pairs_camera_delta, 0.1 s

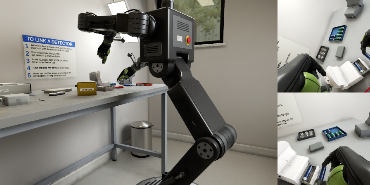R -152 -102 1499, -64 74 -19, -39 -10 91, 19, tips 15 23 124, 15 71 125, 6 44 67, -10 41 60, -22 40 54. L -253 -223 1405, -20 98 3, 40 10 -91, 11, tips 15 -28 125, 15 -66 126, 7 -43 74, -10 -40 66, -22 -39 60. Base. Camera 988, -1 -99 -12

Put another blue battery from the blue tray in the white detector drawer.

R: position x=-23 y=+10 z=-5 rotation rx=+0.3 ry=+0.7 rz=+0.4 grip=-15 thumb thumb_x=+1 thumb_y=+6 thumb_z=-1 index index_x=+1 index_y=-5 index_z=-1 middle middle_x=+0 middle_y=+1 middle_z=-1 ring ring_x=+0 ring_y=+0 ring_z=+0 little little_x=+0 little_y=+0 little_z=+0 | L: position x=+0 y=+0 z=+0 thumb thumb_x=+0 thumb_y=+0 thumb_z=+0 index index_x=+0 index_y=+0 index_z=+0 middle middle_x=+0 middle_y=+0 middle_z=+0 ring ring_x=+0 ring_y=+0 ring_z=+0 little little_x=+0 little_y=+0 little_z=+0 | base forward=+0 left=+0 turn_left=+0.0
